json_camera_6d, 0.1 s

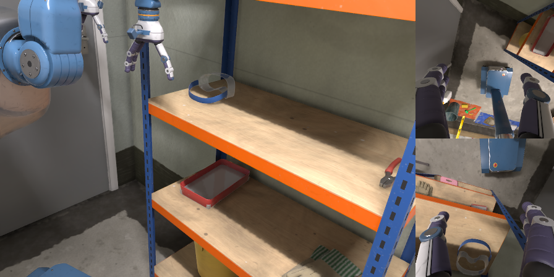R -175 -203 1044, -6 90 43, -89 -24 39, 126, tips 0 -75 146, 12 74 147, -12 74 147. L -470 -409 1399, -4 89 45, 89 24 -39, 126, tips 0 75 145, 12 -74 147, -12 -74 147. Camera 1404, 4 -89 -45
{"right": {"position": [-0.175, -0.203, 1.044], "rotation": [-0.458, 0.358, -0.814, -0.887, -0.243, 0.392], "gripper": 0.126, "thumb": [0.000, -0.075, 0.146], "index": [0.012, 0.074, 0.147], "middle": [-0.012, 0.074, 0.147]}, "left": {"position": [-0.470, -0.409, 1.399], "rotation": [0.460, -0.385, 0.800, 0.887, 0.243, -0.393], "gripper": 0.126, "thumb": [0.000, 0.075, 0.145], "index": [0.012, -0.074, 0.147], "middle": [-0.012, -0.074, 0.147]}}

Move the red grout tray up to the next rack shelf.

{"right": {"position": [-0.176, -0.201, 1.045], "rotation": [-0.458, 0.358, -0.814, -0.887, -0.243, 0.392], "gripper": 0.126, "thumb": [0.000, -0.074, 0.146], "index": [0.012, 0.073, 0.147], "middle": [-0.012, 0.073, 0.147]}, "left": {"position": [-0.469, -0.409, 1.398], "rotation": [0.460, -0.385, 0.800, 0.887, 0.243, -0.393], "gripper": 0.126, "thumb": [0.000, 0.074, 0.145], "index": [0.012, -0.073, 0.147], "middle": [-0.012, -0.073, 0.147]}}
